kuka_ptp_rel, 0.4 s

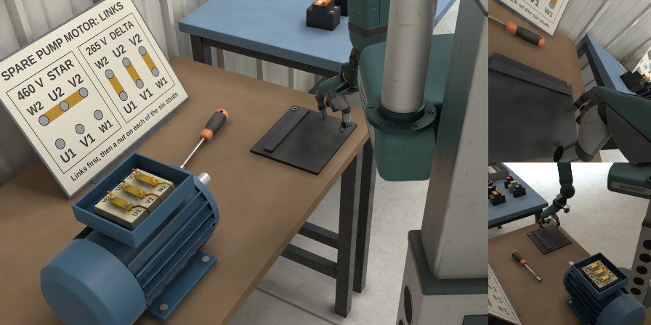R joints -27 67 120 -40 0, 431 203 24, -6 -3 -100, 89 45 -6, 43, tips 16 8 118, 14 87 120, 7 44 74. Torso joints 774. Base. Camera -720 336 868, 77 5 -64, 1 -100 -6

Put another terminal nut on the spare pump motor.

PTP_REL {A1 0.10, A2 -1.24, A3 0.30, A4 -0.19, A5 0.33}
GRIP(24.7)
SET_thumb({thumb_x 1.1, thumb_y 12.1, thumb_z -12.0})
SET_index({index_x 2.0, index_y -11.5, index_z -11.9})
